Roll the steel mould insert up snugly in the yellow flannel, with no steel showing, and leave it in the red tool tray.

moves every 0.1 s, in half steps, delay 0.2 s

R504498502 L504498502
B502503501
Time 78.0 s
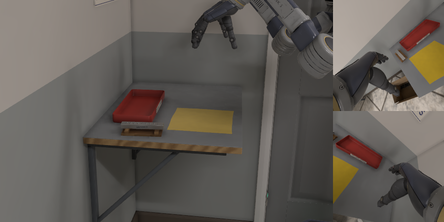C519 R543569695500600500403500524096t515488623i521606624m504606625r487607622l472604602e610567651 L534558583500600500597500476096t515512623i521394624m504394625r487393622l472396602e599556531

B508512502
B517523505
B525533507
B530541509
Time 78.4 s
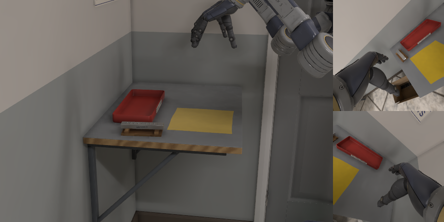C519 R541568694500600500403500524096t515488623i521606624m504606625r487607622l472604602e608567649 L533558581500600500597500476096t515512623i521394624m504394625r487393622l472396602e598556529

B533547510
R502498496 B535550510
B535549510
B532544510
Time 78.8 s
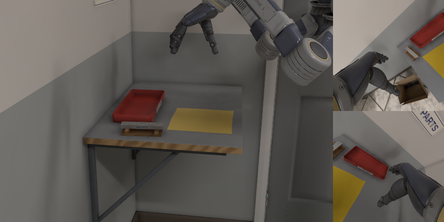C519 R520569674501600500402501521096t515488623i521606624m504606625r487607622l472604602e591567634 L515559561500600500598500479096t515512623i521394624m504394625r487393622l472396602e584556513

B527538508
B521529506
L507494507 B514519504
hold
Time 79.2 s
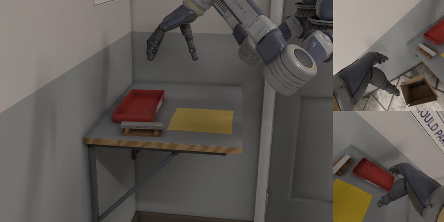C519 R502569654501600500402500518096t515488623i521606624m504606625r487607622l472604602e573567616 L500559541500600500598500482096t515512623i521394624m504394625r487393622l472396602e570556495

hold
hold
hold
hold
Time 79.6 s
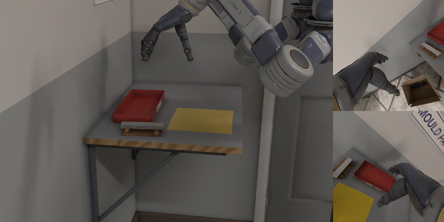C519 R499569651500600500402500518096t515488623i521606624m504606625r487607622l472604602e569567611 L498559538500600500598500482096t515512623i521394624m504394625r487393622l472396602e566556490

hold
hold
hold
hold
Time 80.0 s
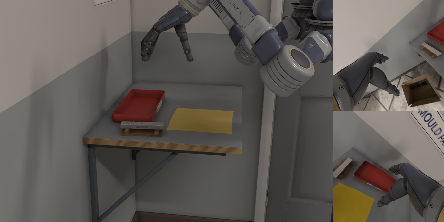C519 R499569651500600500402500518096t515488623i521606624m504606625r487607622l472604602e569567611 L498559538500600500598500482096t515512623i521394624m504394625r487393622l472396602e566556490

hold
hold
Ri499500500m500493500r500499500
Ri497500500m500467494r500480501l501492504
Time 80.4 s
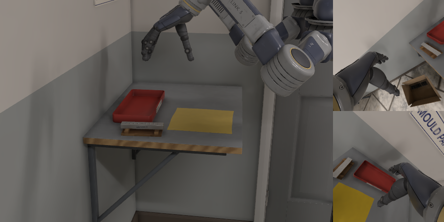C519 R500569651500600500402500518096t515488623i521606624m504606625r487607622l472604602e569567611 L498558539500600500598500482096t515512623i521394624m504394625r487393622l472396602e566556490

Ri495500500m501444473r501448487l503463506
Ri495500500m502448456r502437457l507439486
Rm501470460r502456447l507444457
Rr502484459l505472452
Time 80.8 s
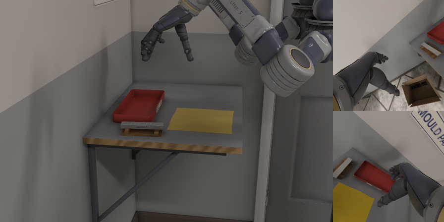C519 R499569651500600500402500518086t515488623i518605624m505573619r488584622l473593607e569567611 L498558538500600500598500482096t515512623i521394624m504394625r487393622l472396602e566556490

Rm501498492r501498486l501496471
Rm501500494r500500498l500501493
Rr500500498l500500498
Rm500500497r500501496l500500498
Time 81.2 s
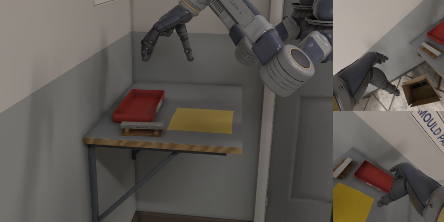C519 R500569651500600500402500518072t515488623i515605624m506543578r490540569l479539562e569567611 L498558538500600500598500482096t515512623i521394624m504394625r487393622l472396602e566556490

Rl500500498
hold
hold
hold
hold
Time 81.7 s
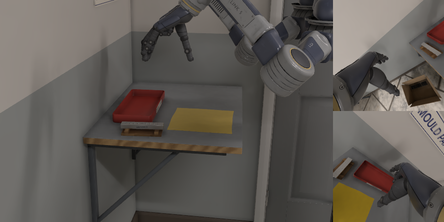C519 R500569651500600500402500518072t515488623i515605624m506544574r490540566l479539560e569567611 L498558538500600500598500482096t515512623i521394624m504394625r487393622l472396602e566556490

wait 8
R501496502
R498490504502498503500
R493482507504494507500e489504516
R486474511505490511500e485506524
R480468513507488515500e482508531
R478460514511484517500e481510536
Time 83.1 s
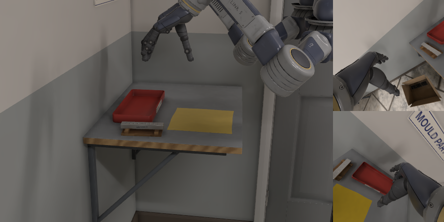C519 R498566652497600502401497515072t515488623i515605624m506544574r490540566l479539560e568567613 L498558538500600500598500482096t515512623i521394624m504394625r487393622l472396602e566556490

R475454514515480519500e478510543
R473452513517478520500e476510551
R474452512520474520500e475514561
R475454509524470518500e477514567
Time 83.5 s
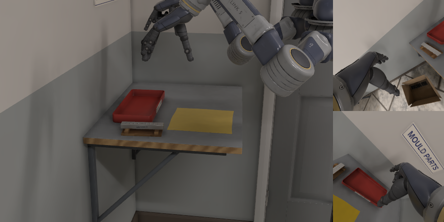C519 R491557655483598511401483501072t515488623i515605624m506544574r490540566l479539560e564569620 L498559538500600500598500482096t515512623i521394624m504394625r487393622l472396602e566556490

R475460506527468516500e478514573
R476470504529466515500e483516580
R479482501531462511500e487516587
R483498499532460505500e492514591
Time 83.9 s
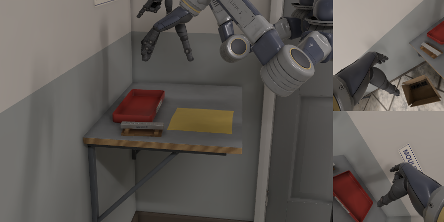C519 R485548656469593522406474478072t515488623i515605624m506544574r490540566l479539560e559572635 L498558538500600500598500482096t515512623i521394624m504394625r487393622l472396602e566556490

R487518499531458499500e499516594
R491538501529458493500e505516597
R496556505528458489500e511514598
R502572511524458485500e520514597
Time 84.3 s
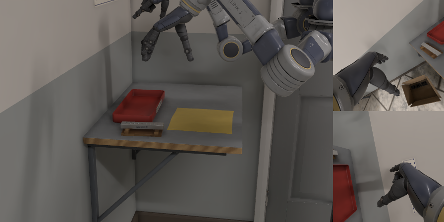C519 R480548656457584534420482442072t515488623i515605624m506544574r490540566l479539560e557575654 L498558538500600500598500482096t515512623i521394624m504394625r487393622l472396602e566556490

R511588517519458478500e526510595
R522598524514460474500e531510589
R531606530508464471500e538512585
R539608532502468470500e542510580
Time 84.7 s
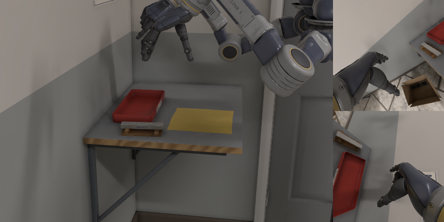C519 R480563658457583536438502421072t515488623i515605624m506543574r490540566l479539560e561578675 L498558538500600500598500482096t515512623i521394624m504394625r487393622l472396602e566556490

R549608535497472469500e545508573
R554604536492474469500e548506567
R559596536489478472500e548506560
R561586535484484472500e545504552
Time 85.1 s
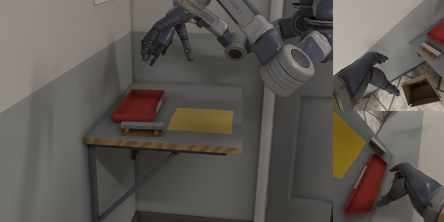C519 R490589665470591528464517408072t515488623i515605624m506543574r490540566l479539560e570580692 L498558538500600500598500482096t515512623i521394624m504394625r487393622l472396602e566556490

R560578530483488473500e542504542
R558566527483490478500e541502538
R556556524483492480500e537502531
R549546521483496485500e532504524
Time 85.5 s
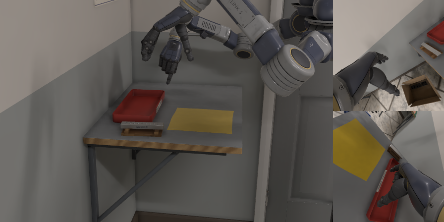C519 R503608672486598515478512403072t515488623i515605624m506543574r490540566l479539560e581582704 L498558539500600500598500482096t515512623i521394624m504394625r487393622l472396602e566556490

R541536516484498486500e527500520
R534528512488498489500e519498514
R524518508493500493500e513500509
R517512504495500496500e509500506
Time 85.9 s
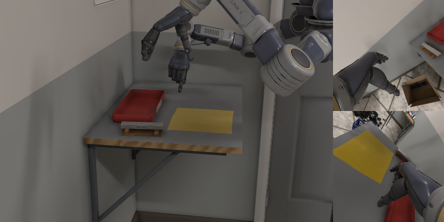C519 R512617675496600504482504402072t515488623i515605624m506543574r490540566l479539560e589583710 L498558539500600500598500482096t515512623i521394624m504394625r487393622l472396602e566556490

hold
R503500501499500498500
hold
R503498501
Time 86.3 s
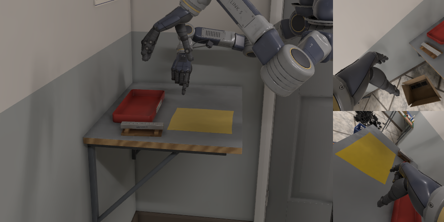C519 R516620676500600500483500402072t515488623i515605624m506543574r490540566l479539560e592583712 L498558539500600500598500482096t515512623i521394624m504394625r487393622l472396602e566556490

hold
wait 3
Rt500504501i500491502 L495520522500514500500t500496501i500504501m500504500r500504500l500503502
Rt500512502i500483502 L487540546500530500500t500489501i500512501m500512500r500512500l500509505
Rt500511501i500484501 L484548556500536500500i500512501m500512500r500512500
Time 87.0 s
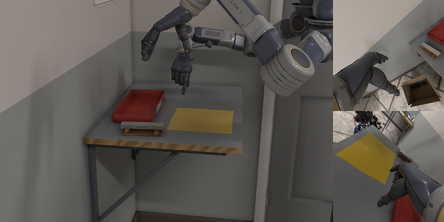C519 R516620676500600500483500402072t515488623i515605624m506543574r490540566l479539560e591582712 L498558539500600500598500482096t515512623i521394624m504394625r487393622l472396602e566556490

Rt500513500i500488500 L483548554500534500500t500487500i500512500m500512500r500512500l501509504
Rt500510500i500489500 L484548553501534502500t500488500i500511500m500512500r500512500l501510503
Rt500511500i500488500 L485548555501536502500t500496500i500502500m500501500r500506500l500506502
Rt500513500i500488500 L484548553500536500500t500485500i500508500m500505500r500507500l500506501e480524525
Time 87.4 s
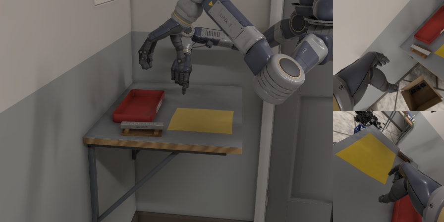C519 R516620676500600500483500402050t515500625i515588625m506543574r490540566l479539560e591582712 L494568549501600500591499459078t515500624i521408626m504406625r488406622l472405607e562563494

Rt500511500i500488500 L484548553500534500500t500498500i500499500m500501500r500503500e482520524
Rt500510500i500495500 L484546553501534502500t500487500i500507500m500505500
Rt500509500i500494500 L485546555501534502500t500502500i500501500
R503498501t500509500 L486548552500534500500t500493500i500504500
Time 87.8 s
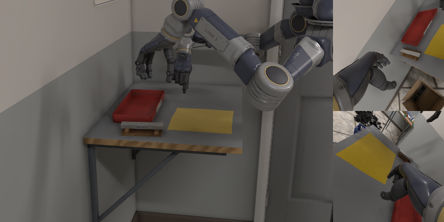C519 R516620676500600500483500402032t515513625i515575626m506543574r490540566l479539560e591583712 L491578560501600500579499439061t515489625i521415626m504412625r488414622l472413609e558569500

Rt500505499i500490498m500500499r500500499l500500499 L484548553500536500500t500505500i500499500m500502500
Rt500502500i500498500m500500501r500499500 L484546553501536502500
Rt500505499i500494499m500501500r500500499 L484546553501534502500
Rt501514497i502489497m500500498r500500498l500501498 L486548552500534500500
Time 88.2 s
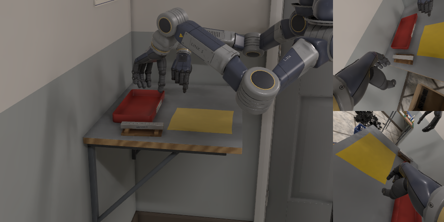C519 R516620676500600500483500402016t515524625i515567625m506543574r490540566l479539560e591583712 L487590573501600500557499418053t515484625i521418626m504416625r488416622l473414609e553574508

R503498498t500501500i500502500m500501500r500500501l500500501 L484548553500534500500
Ri499506501m500500501r500500501 L484546553501534502500
L484546553501534502500
L484546553501534502500e471490559
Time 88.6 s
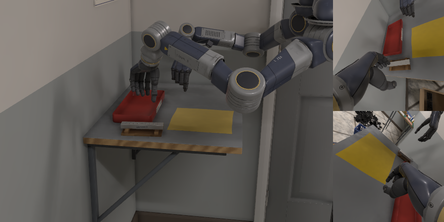C519 R516620676500600500483500402003t516533623i517558623m506544573r490540565l478539558e592583712 L483600585501600500534499406058t515489625i521417626m504417625r488416622l473414609e547576518

L486546552501536502500
L485546550501536502500
L487544549500532500500
L492526531498520501500
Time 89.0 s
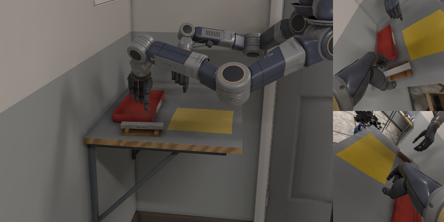C519 R516620676500600500483500402014t515526624i515567625m506544575r490540566l478539560e592582712 L479611596500600500508500400058t515489625i521417626m504417625r488416622l473414609e541575530

hold
L502498496501500502500
R503496498501500502500
hold
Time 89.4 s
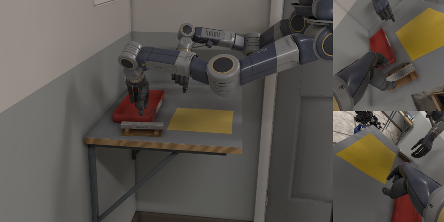C519 R516620676500600500483500402014t515526624i515567625m506544575r490540566l478539560e592583712 L476618604500600499492499400058t515489625i521417626m504417625r488416622l473414609e538573542

hold
hold
hold
R503498498
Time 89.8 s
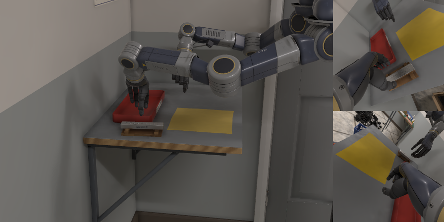C519 R516620676500600500483500402014t515526624i515567625m506544575r490540566l478539560e592583712 L476617603500600500492500400058t515489625i521417626m504417625r488416622l473414609e538573542

R505498497 L505496497
hold
hold
R502498499 L504500500
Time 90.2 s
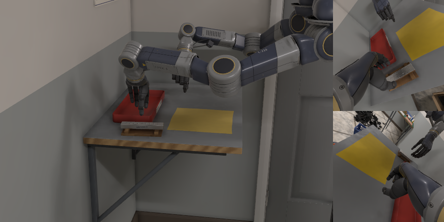C519 R517620676500600500483500402014t515526624i515567625m506544575r490540566l478539560e592583712 L477617603500600500492500400058t515489625i521417626m504417625r488416622l473414609e538573541

hold
L503508498
L502524499
L502538499
L502542499
L502540499
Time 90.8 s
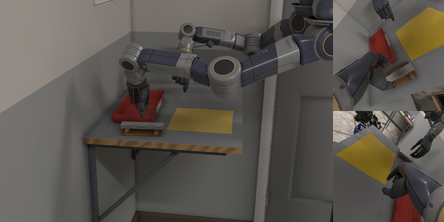C519 R517620676500600500483500402014t515526624i515567625m506544575r490540566l478539560e592583712 L477620603500600500492500400058t515489625i521417626m504417625r488416622l473414609e539574542

L503540498
L503530498
hold
hold
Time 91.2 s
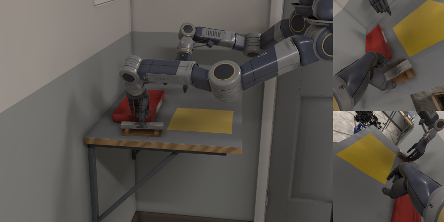C519 R517620676500600500483500402014t515526624i515567625m506544575r490540566l478539560e592583712 L477628603500600500492500400058t515489625i521417626m504417625r488416622l473414609e540578543

hold
L504498500500498500500
Lt500496500i500504500m500504500r500504500l500505500
Lt500495500m500505500r500505500
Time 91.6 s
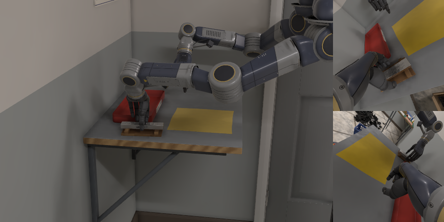C519 R517620676500600500483500402014t515526624i515567625m506544575r490540566l478539560e592583712 L477631603500600500492500400058t515489625i521417626m504417625r488416622l473414609e540578544

Li500504500m500505500r500505500l500505500
Lt500496500i500505500m500505500r500505500l500505500
L502498499t500496500i500505500m500505500r500505500l500505500
Lt500496500i500506500m500505500r500505500l500505500
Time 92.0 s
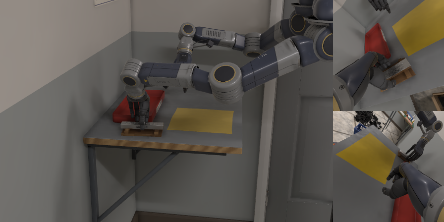C519 R517620676500600500483500402014t515526624i515567625m506544575r490540566l478539560e592583712 L477631603500600500493500400049t515485625i521421626m504422625r488421622l473419609e540579543

Lt500496500i500506500m500505500r500505500l500505500
Lt500496500i500506500m500505500r500505500l500505500
Lt500496500i500506500m500505500r500505500l500505500
Lt500495500i500506500m500505500r500505500l500505500
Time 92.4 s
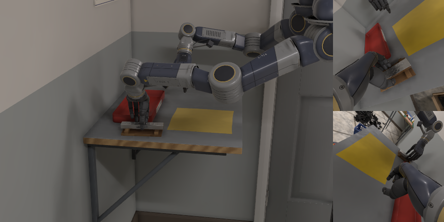C519 R517620676500600500483500402014t515526624i515567625m506544575r490540566l478539560e592583712 L477631603500600500493500400038t515481625i521428626m504428625r488427622l473426609e540579544

Lt500495500i500506500m500505500r500505500l500505500
Lt500495500i500507500m500505500r500505500l500505500
Lt500499499i500503499m500501499r500507500l500506500
Lt501487497i500507498m500503499r500505499
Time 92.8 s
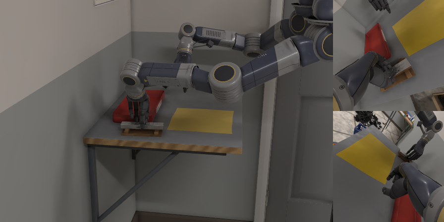C519 R517620676500600500483500402014t515526624i515567625m506544575r490540566l478539560e592583712 L477631603500600500493500400028t515476625i521434626m504433626r488433622l472432609e540579544

Lt502475492i499512495m500505497r500503499
Lt503467488i499516494m500508497r500504499
Lr500504499
Li500517494m500508497l500501500
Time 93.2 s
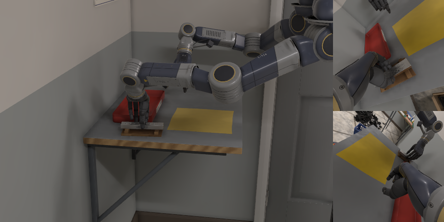C519 R517620676500600500483500402014t515526624i515567625m506544575r490540566l478539560e592583712 L477631603500600500493500400025t516475624i521435625m504435625r487435622l472437609e540579544

L503494498i500518494r501505498
L503474498
L506452501t502470489
L513436509501490502500e498484475
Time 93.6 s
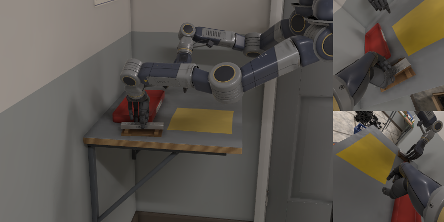C519 R516620676500600500483500402014t515526624i515567625m506544575r490540566l478539560e592583712 L477631603500600500493500400024t516474624i521435625m504435625r487435622l472438609e540579544

L527438516500480500500
R503498498 L538458523500472500500
L542482528500466500500
L543496529500464500500
